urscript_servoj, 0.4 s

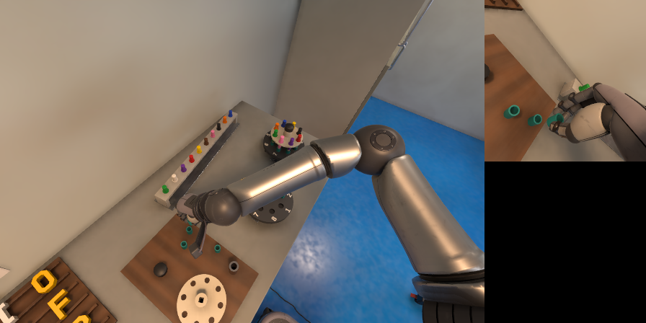R joints 109 42 58 104 -119 -52 76, 562 -104 73, 0 0 -100, 100 0 0, 8, tips 13 29 105, 21 49 106, 5 49 105, -8 34 51. Torso joints 770. Base. Camera 354 31 630, 30 -54 -79, -82 -57 8
servoj([1.9044, 0.7294, 1.0099, 1.8095, -2.0784, -0.9162, 1.3224])
rq_move(231)
set_thumb([0.013, 0.029, 0.105])
set_index([0.021, 0.049, 0.106])
set_middle([0.005, 0.049, 0.105])
set_ring([-0.008, 0.034, 0.051])
set_torso([0.770])
set_base([0.000, 0.000, 0.0000])

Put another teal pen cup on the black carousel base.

servoj([2.0767, 1.1859, 0.8702, 2.0721, -2.1042, -0.8982, 1.0911])
rq_move(255)
set_thumb([0.014, 0.038, 0.102])
set_index([0.019, 0.042, 0.104])
set_middle([0.005, 0.045, 0.103])
set_ring([-0.008, 0.035, 0.048])
